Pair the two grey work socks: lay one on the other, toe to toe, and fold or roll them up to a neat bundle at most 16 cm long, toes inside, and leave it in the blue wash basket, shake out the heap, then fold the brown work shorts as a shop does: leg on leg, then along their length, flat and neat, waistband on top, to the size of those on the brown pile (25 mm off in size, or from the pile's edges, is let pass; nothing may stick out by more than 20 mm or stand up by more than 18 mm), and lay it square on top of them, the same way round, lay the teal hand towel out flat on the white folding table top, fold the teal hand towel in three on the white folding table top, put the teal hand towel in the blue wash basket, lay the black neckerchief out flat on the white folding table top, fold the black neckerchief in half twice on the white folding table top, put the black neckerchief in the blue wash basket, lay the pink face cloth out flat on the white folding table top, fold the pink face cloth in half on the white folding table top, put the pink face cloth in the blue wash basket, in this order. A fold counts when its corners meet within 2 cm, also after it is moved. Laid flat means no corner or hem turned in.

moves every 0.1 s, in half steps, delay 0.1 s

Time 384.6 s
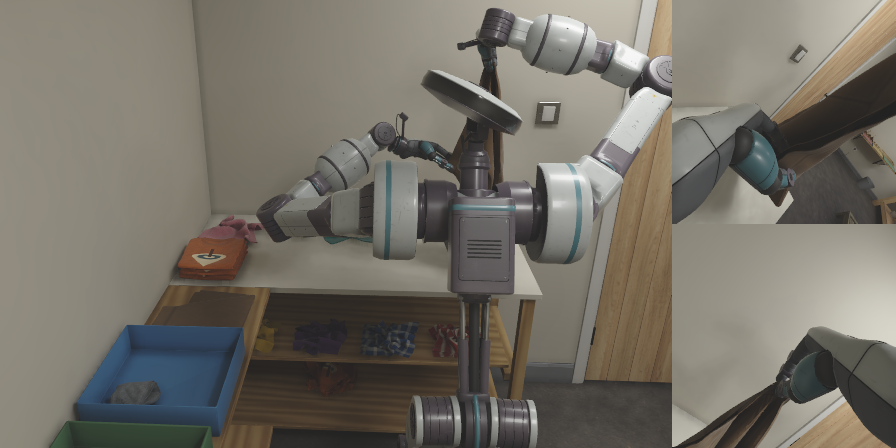C524 R617584733528584548503450587000t521549654i529568655m505563654e707583650 L593664733572538442445480419025t522466653i530421655m506421654e456687678

Lt500496500i500505500m500505500
Lt500496500i500505500m500505500
Lt500496500i500505500m500505500
Lt499496500i500505500m500505500
Lt499496500i500505500m500505500
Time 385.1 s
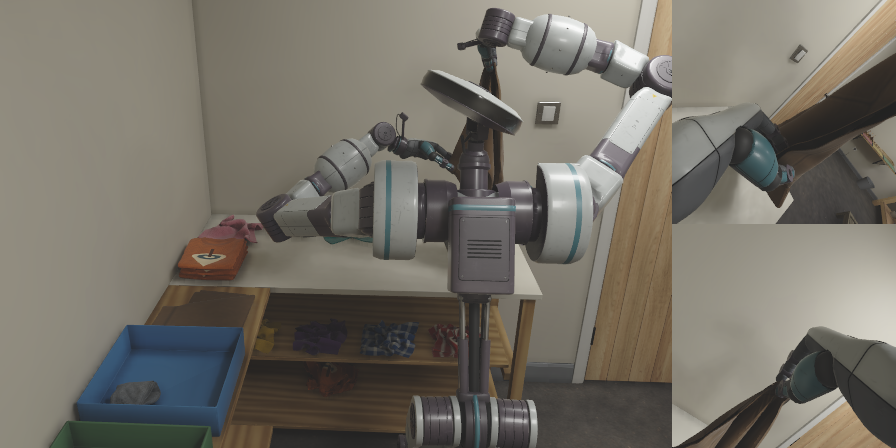C524 R617584733528584548503450587000t521549654i529568655m505563654e707583650 L593664733572538442445480419011t522461653i530429655m506429654e456687678

Lt500496500i500505500m500505500
Lt500495500i500506500m500505500
Lt500495500i500506500m500505500
Lt500495500i500506499m500505500
Lt500494500
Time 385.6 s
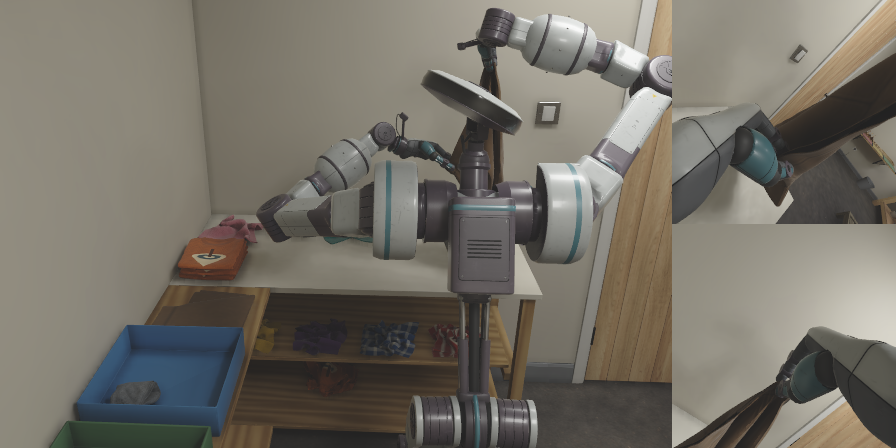C524 R617584733528584548503450587000t521549654i529568655m505563654e707583650 L593664733572538442445480419000t521456654i530435655m506437655e456687678

Lt500493498i500506498m500502499
Lt502480493i499515494m500507496
Lt503468487i498522490m501511494
Lt504464485i498525489m501512494
hold
hold
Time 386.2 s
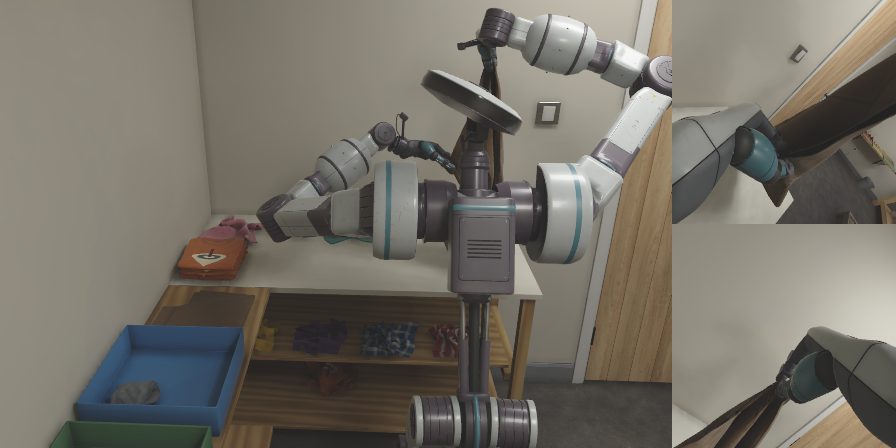C524 R617584733528584548503450587000t521549654i529568655m505563654e707583650 L593664733572538442445480419000t522455654i531438655m505441654e456687678

hold
Lt504464484
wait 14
R504500498 L492496499504498502500
R506502499500500502500 L484490501508498505500
R510504499 L472482500513494507500
R514506499498498502500e515506489 L464478499517492510500
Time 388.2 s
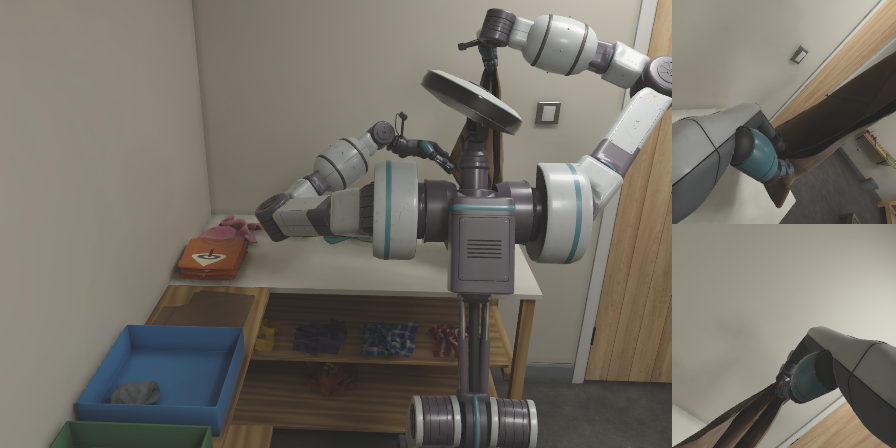C524 R618584733527584547503450587000t521549654i529568655m505563654e708584650 L591663733572542444446482418000t522455654i531438655m504442653e453684676

R518508498498498502500e521510486 L458472498521492512500
R522508496500498504500e524514484 L456468498523490514500
R524512496500498504500 L458468498525490514500
R526512498498498504500 L462466499525490514500e463454483
R526512498498498504500 L470464499525490516500
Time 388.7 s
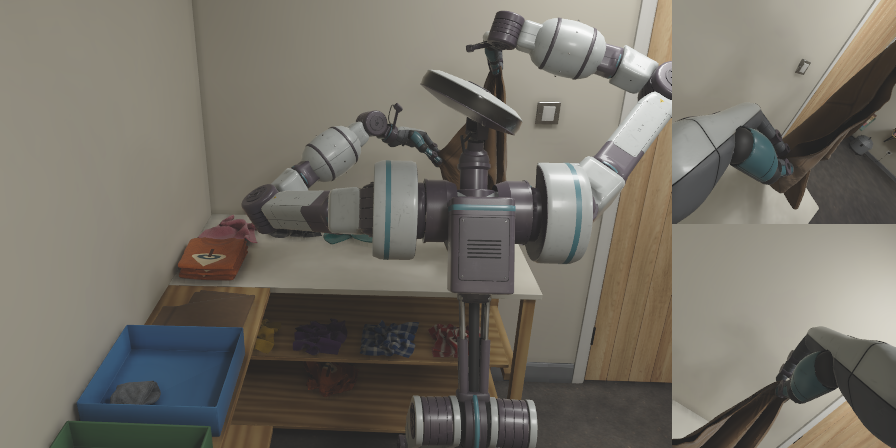C524 R623587732524585547502451587000t521549654i529568655m505563654e714588646 L580657734570559460455493411000t522455654i531438655m504442653e444674672

R528512498499498506500 L474462500525488516500
R530514497 L480462496522488518500
R532514497498500504500 L482460496520486520500
R535512495498500504500 L484458497520486520500
R535514495497498506500 L484460497520486520500
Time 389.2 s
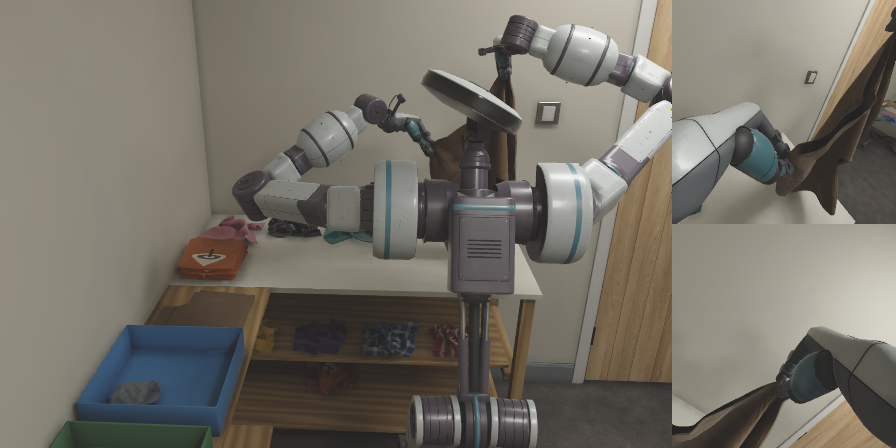C524 R631591732520587546504453588000t521549654i529568655m505563654e721594642 L574647734563576482466506406000t522455654i531438655m504442653e440663671

R537516495497498506500e531524471 L486458497520486520500
R537516495497498506500 L488456497520486520500
R537516493 L492456495520488520500
R535516495500498504500 L494454495520488520500e511450515
R535518495499498506500 L496456496520486520500
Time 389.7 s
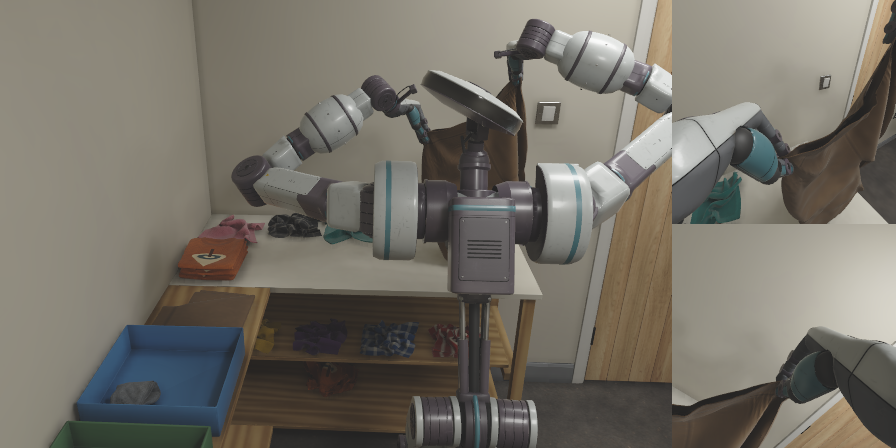C524 R640596730516588545504454589000t521549654i529568655m505563654e728601635 L570637734550587503475518405000t522455654i531437655m504442654e441652675

R535518495497498506500 L498454496520486520500
R533522495497498506500 L502456496516484522500
R531522495497498506500 L506454497516484522500
R531524495497498506500 L510454497516484522500
R529524495497498506500 L512452495514482521500
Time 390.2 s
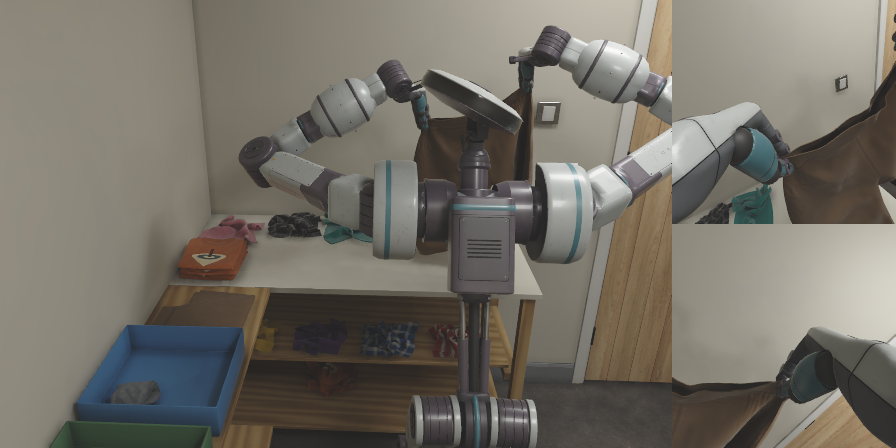C524 R648601729510589544505456590000t521549654i529568655m505562654e734608628 L570626734531592523484529406000t522454654i531437655m504442654e449639682

R528524497499498506500 L512450495514482521500
R528526497499498508500 L514452495514482521500
R525526494 L514456495514484519500e548434522
R521522494497500506500e517516471 L516460495513486517500
R514514495 L512468497509488513500
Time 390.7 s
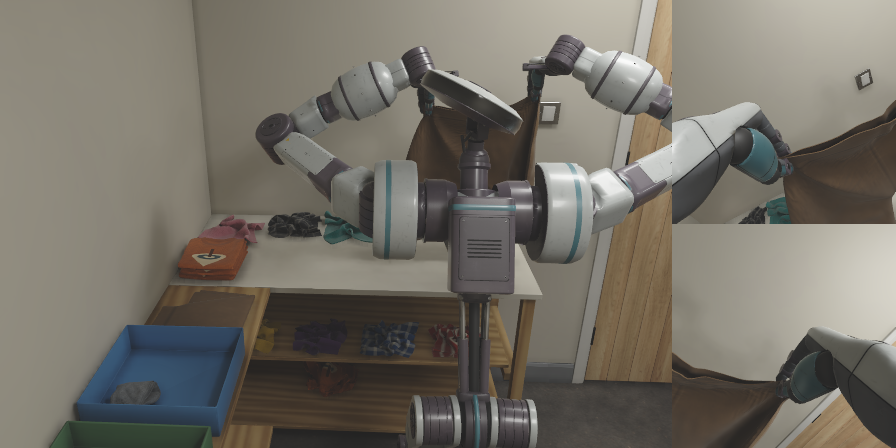C524 R654608728505590543506457590000t521549654i529568655m505562654e739615622 L572614734510592538492539408000t522454654i531437655m504442654e461624688

R510508499500498504500 L506478497507492509500
R504508500 L502490498
R500502500500500500500
R498498500
hold
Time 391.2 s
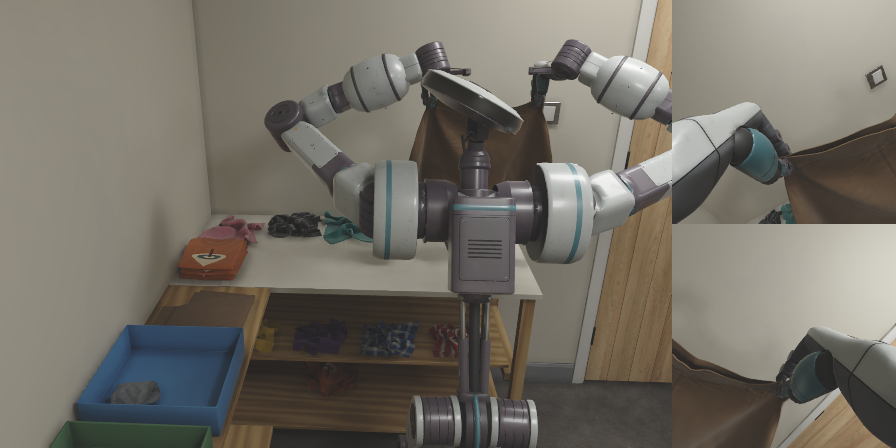C524 R656610728503591542506458590000t521549654i529568655m505562654e740616620 L574610733503591542494542410000t522454654i531437655m504442654e464620690

hold
hold
hold
hold
hold
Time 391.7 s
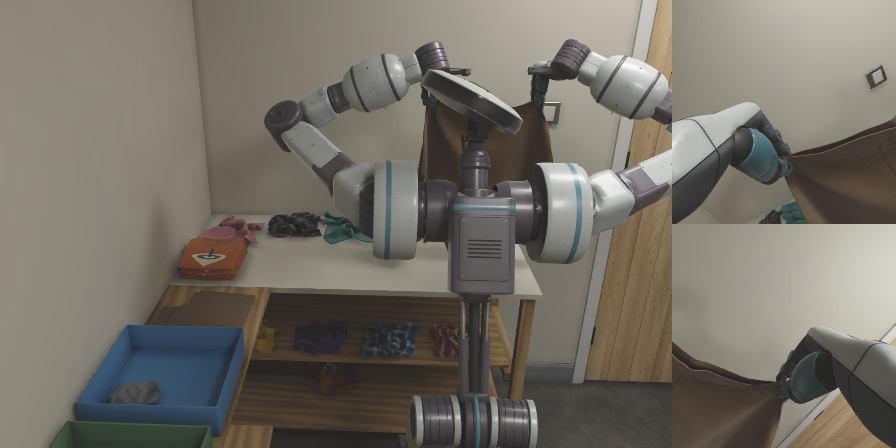C524 R656610728503591542506458590000t521549654i529568655m505562654e740616620 L574610733504591542494542410000t522454654i531437655m504442654e464620690

hold
hold
hold
hold
hold
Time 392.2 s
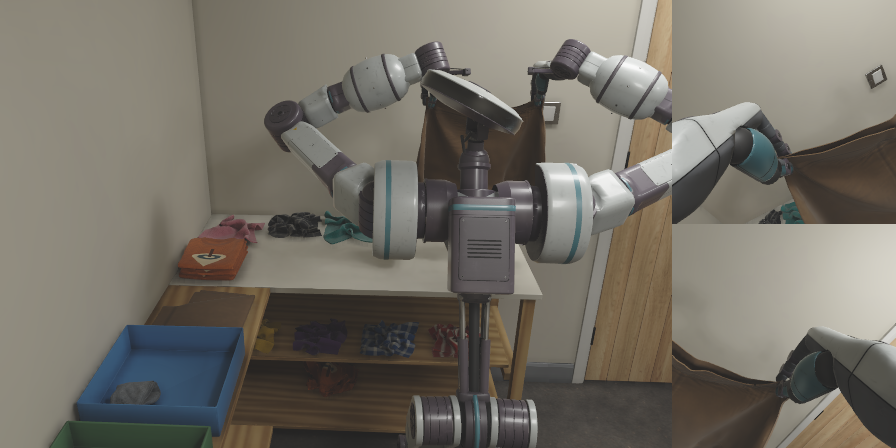C524 R656610728503591542506458590000t521549654i529568655m505562654e740616620 L574610733504591542494542410000t522454654i531437655m504442654e464620690

hold
hold
hold
hold
hold
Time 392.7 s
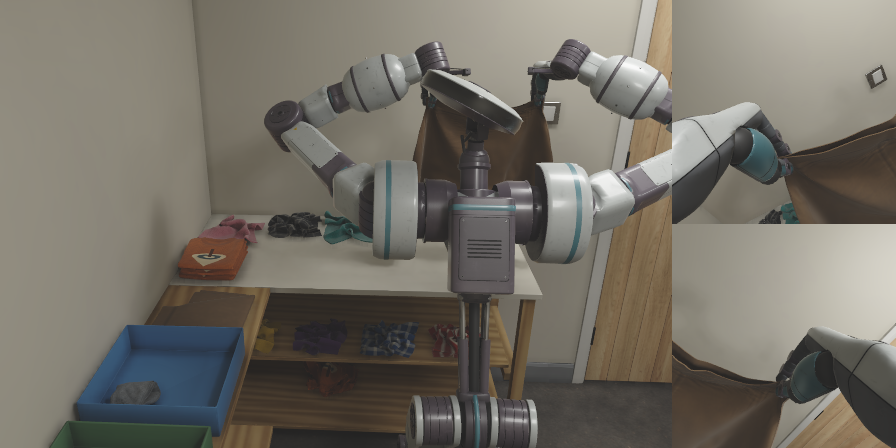C524 R656610728503591542506458590000t521549654i529568655m505562654e740616620 L574610733504591542494542410000t522454654i531437655m504442654e464620690

hold
hold
hold
hold
hold
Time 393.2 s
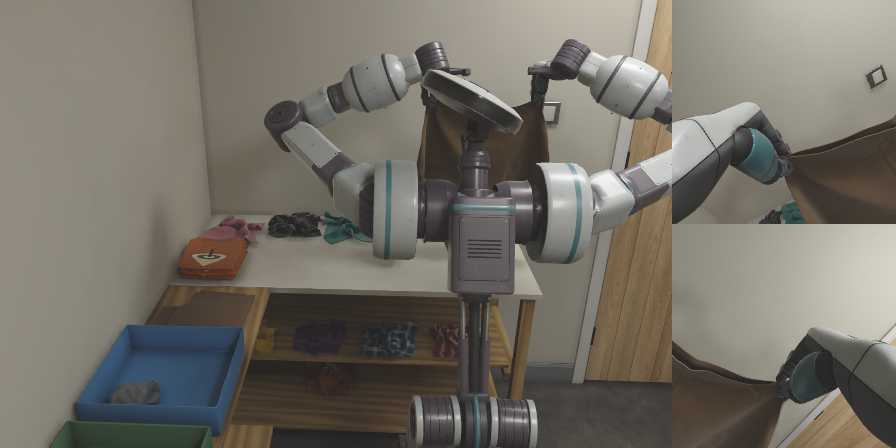C524 R656610728503591542506458590000t521549654i529568655m505562654e740616620 L574610733504591542494542410000t522454654i531437655m504442654e464620690

hold
hold
hold
hold
hold
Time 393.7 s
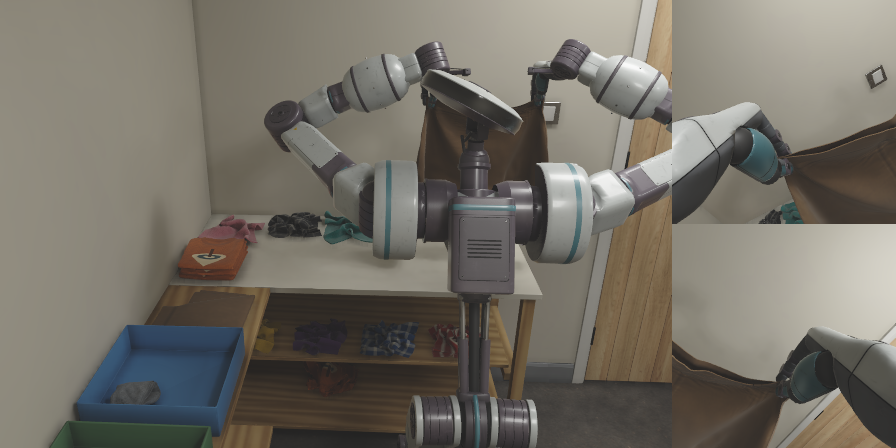C524 R656610728503591542506458590000t521549654i529568655m505562654e740616620 L574610733504591542494542410000t522454654i531437655m504442654e464620690

hold
hold
hold
hold
hold
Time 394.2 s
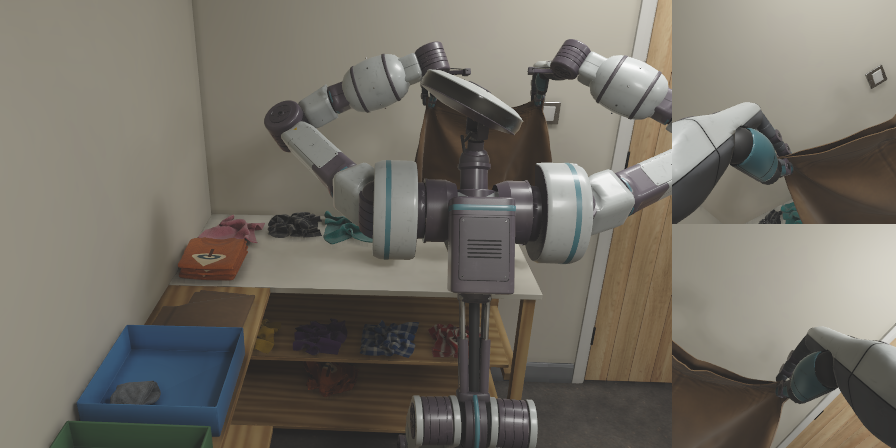C524 R656610728503591542506458590000t521549654i529568655m505562654e740616620 L574610733504591542494542410000t522454654i531437655m504442654e464620690

hold
hold
hold
hold
hold
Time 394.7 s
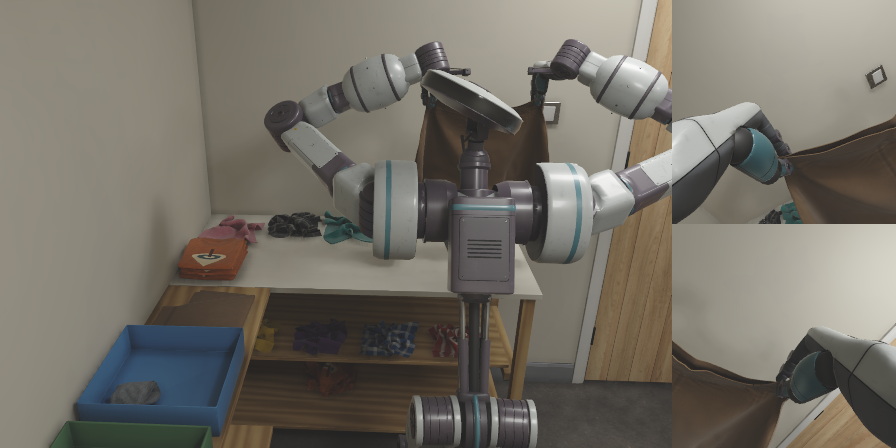C524 R656610728503591542506458590000t521549654i529568655m505562654e740616620 L574610733504591542494542410000t522454654i531437655m504442654e464620690

hold
hold
hold
hold
hold
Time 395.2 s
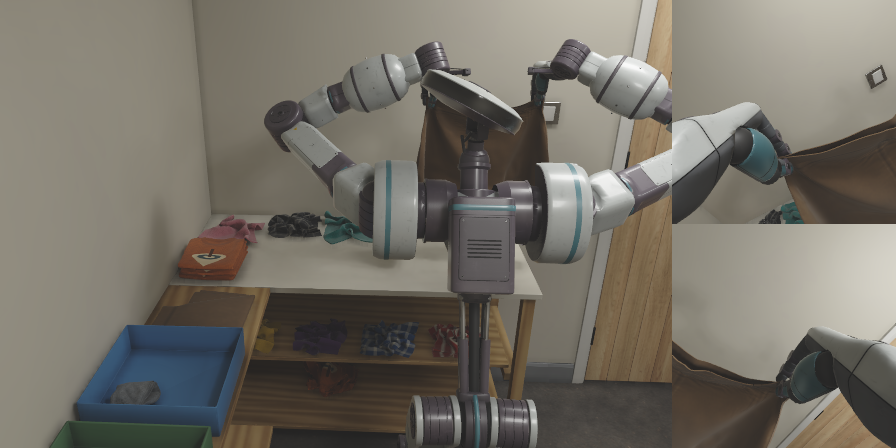C524 R656610728503591542506458590000t521549654i529568655m505562654e740616620 L574610733504591542494542410000t522454654i531437655m504442654e464620690

hold
hold
hold
hold
R502500498 L498500500
